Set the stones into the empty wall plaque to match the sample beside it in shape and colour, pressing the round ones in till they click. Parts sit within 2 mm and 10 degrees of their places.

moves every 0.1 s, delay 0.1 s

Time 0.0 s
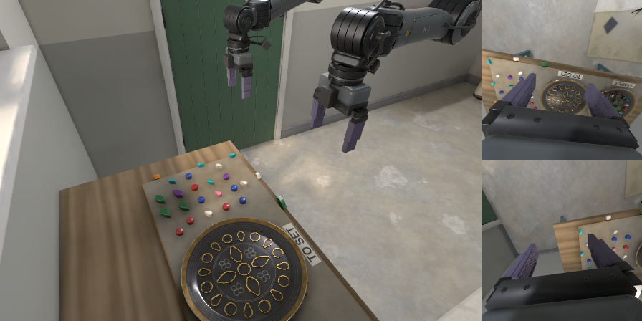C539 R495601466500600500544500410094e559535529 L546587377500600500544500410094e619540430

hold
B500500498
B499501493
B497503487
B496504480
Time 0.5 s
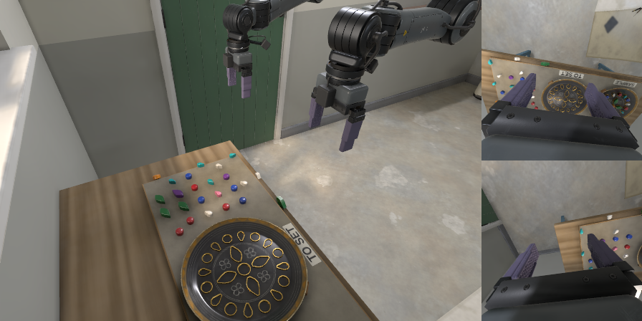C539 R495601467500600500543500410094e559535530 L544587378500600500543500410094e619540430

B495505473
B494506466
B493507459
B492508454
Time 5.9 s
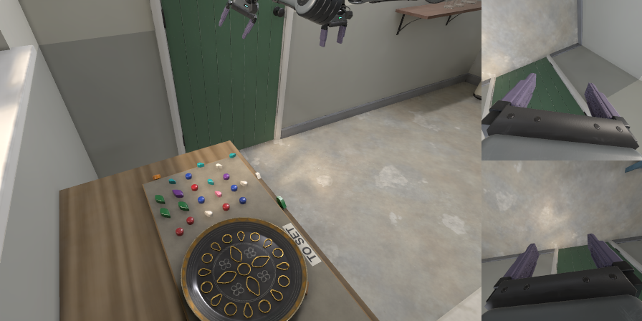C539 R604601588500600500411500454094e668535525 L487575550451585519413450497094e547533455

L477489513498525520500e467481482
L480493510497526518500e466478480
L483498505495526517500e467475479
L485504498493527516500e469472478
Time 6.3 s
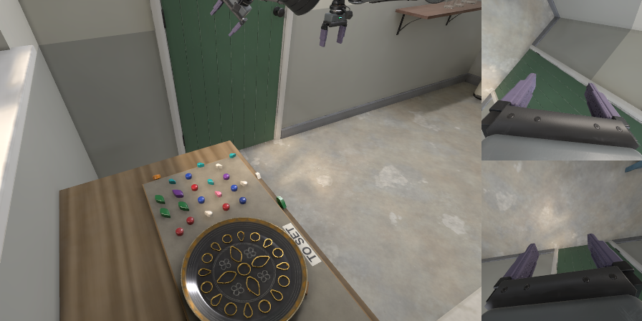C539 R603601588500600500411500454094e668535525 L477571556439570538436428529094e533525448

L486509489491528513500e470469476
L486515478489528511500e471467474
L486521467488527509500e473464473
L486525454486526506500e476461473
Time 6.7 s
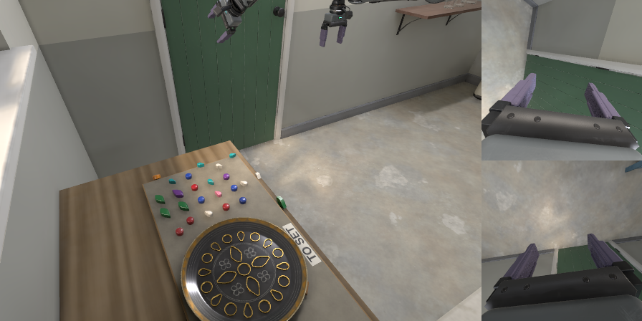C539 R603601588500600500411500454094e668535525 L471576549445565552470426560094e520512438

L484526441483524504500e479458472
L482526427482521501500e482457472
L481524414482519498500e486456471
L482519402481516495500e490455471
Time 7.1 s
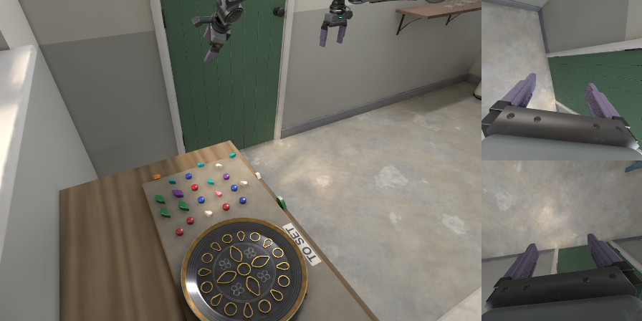C539 R604601588500600500411500454094e668535525 L464587521460576552498443582094e510494426

L484511393481512493500e494454471
L485503387482509492500e497454473
L486493384483506491500
L486480386485502491500
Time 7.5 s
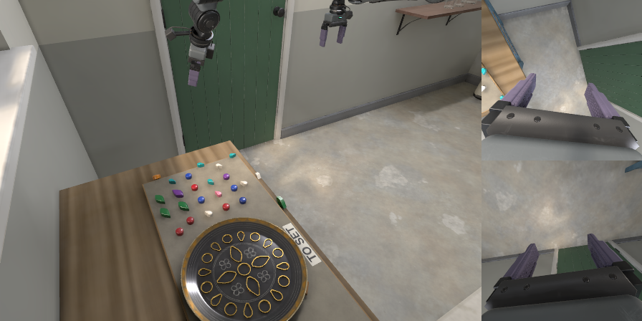C539 R604601588500600500411500454094e668535525 L457591473476591534509467594094e508474413

L487471388487500492500
L489464390488498493500e512461475
L493459394490496494500e516463475
L499456400491494495500e518465477
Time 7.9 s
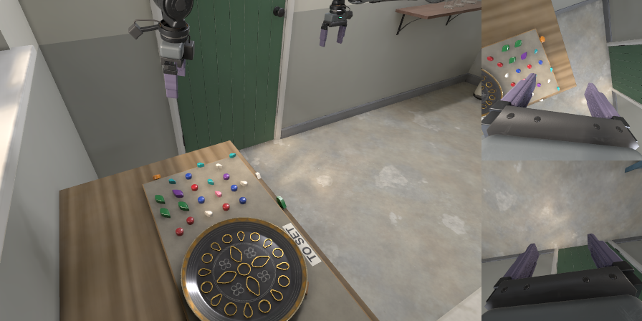C539 R603601588500600500411500454094e668535525 L452577424487598516505485599094e511455401

L506455405492493495500e519467480
L512455413494492495500e520471481
L517457421495492496500e521474482
L521459430496492496500e521476484
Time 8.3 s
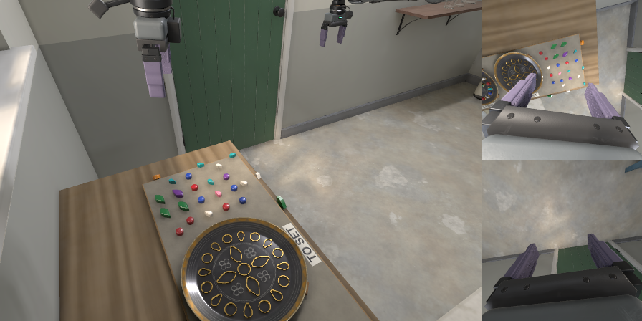C539 R603601588500600500411500454094e668535525 L456557383493600504493495600094e520440392

L524463438497492496500e520479487
L525466446498492497500e519481489
L525470454499493497500e518484490
L523473461500494498500
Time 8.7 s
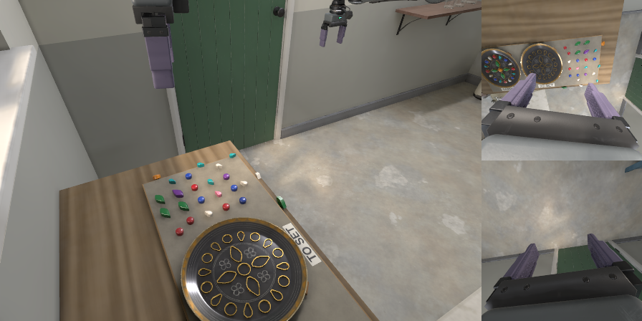C539 R604601588500600500411500454094e668535525 L466541357497600500481500598094e529430385

L520478469500494498500
L518482475500495498500
L514487481500496499500
L510491488
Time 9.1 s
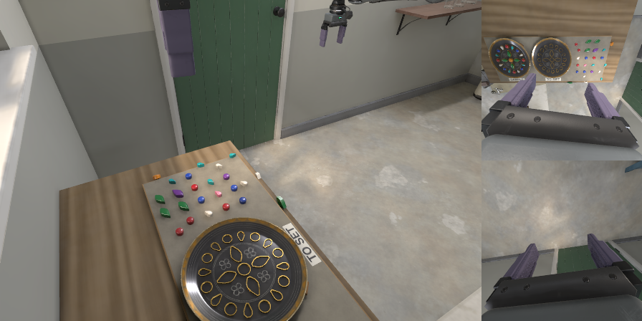C539 R603601588500600500411500454094e668534525 L475531344500600500473500596094e536425382

L505495494500499500500
L502499498
hold
hold
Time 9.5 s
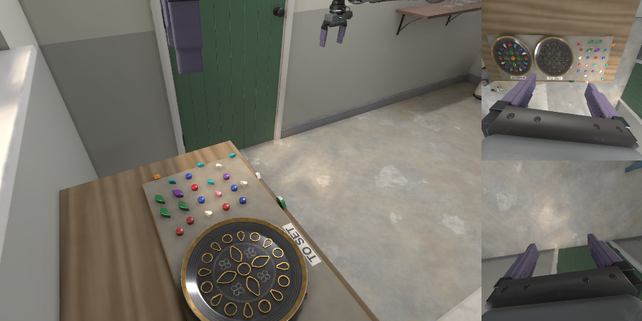C539 R603601588500600500411500454094e668534525 L477530341500600500472500596094e538424381

hold
R500501500 L499501500
R500505500e500506500 L500505500e500507500
R500511500e500512500 L500510500e500512500
R500515500e500517500 L500515501e500517500
R500519500e500519500 L500519500e500520500
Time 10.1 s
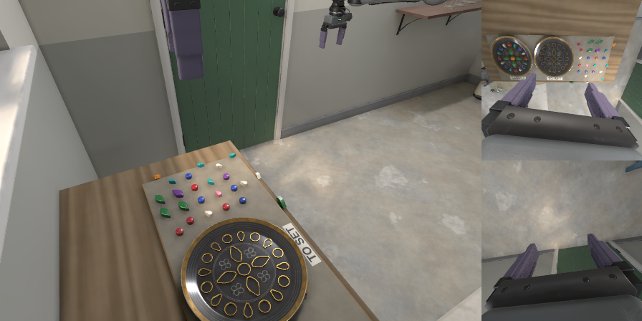C539 R603603588500600500411500454094e668537525 L477532341500600500472500596094e538426381

R500524500e500520500 L500524500e499523499
R500526500e499520500 L500526500e498524499
R500523500e500520500 L500524500e499523500
R500520500e500520500 L500521500e499521500
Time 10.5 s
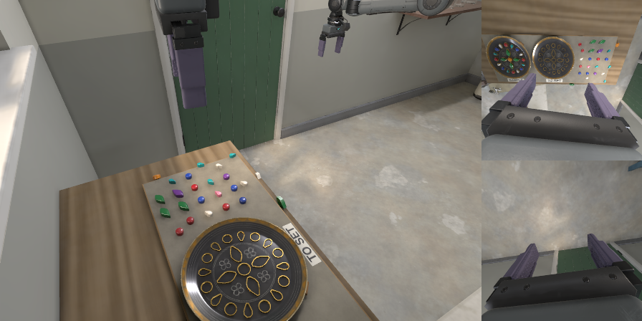C539 R604613588500600500411500454094e667546525 L477541342500600500472500596094e537436381

R500520500e500520500 L500520500e500520500
R500521500e500520500 L500520500e500521500
R500519500e500520500 L500519500e500520500
R500520500e500520500 L500520500e500520500
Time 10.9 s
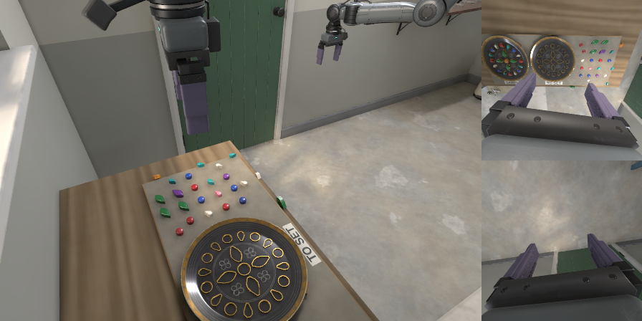C539 R603623588500600500411500454094e667555525 L477552342500600500472500596094e537445381

R500520500e500521500 L500519500e500520501
R500520500e500521500 L500520500e500521501
R500520500e500521500 L500520500e500521500
R500521500e500521500 L500521500e500521500
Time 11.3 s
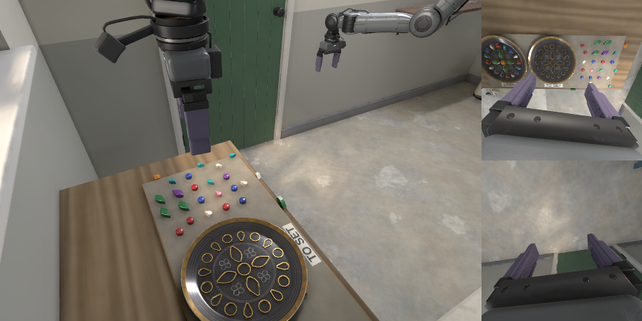C539 R603632588500600500411500454094e667564525 L477560342500600500472500596094e537454381

R500521500e500521500 L500521500e500521500
R500521500e500521500 L500522500e499522500
R500521500e500521500 L500522500e499522500
R500521500e500521500 L500520500e500521500
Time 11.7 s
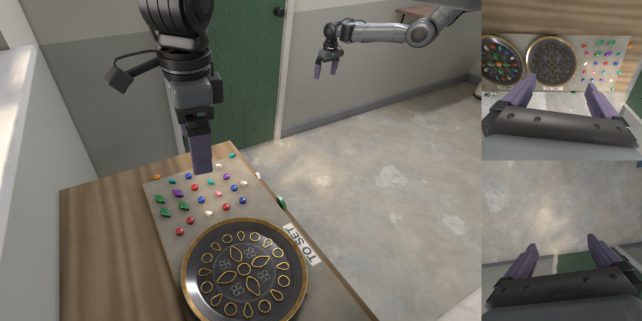C539 R603641588500600500411500454094e667573525 L477570342500600500472500596094e537463381

R500520500e500521500 L500519500e500520500
R500521500e500521500 L500520500e500521500
R500519500e500521500 L500520500e500521500
R500515500e501521500 L500516500e501518501
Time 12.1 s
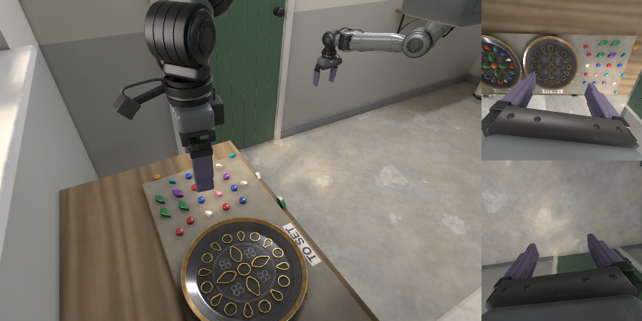C539 R603649588500600500411500454094e668582525 L477578341500600500472500596094e537473381

R500510500e501516500 L500510500e501512501
R500505500e500508500
L500501500
hold
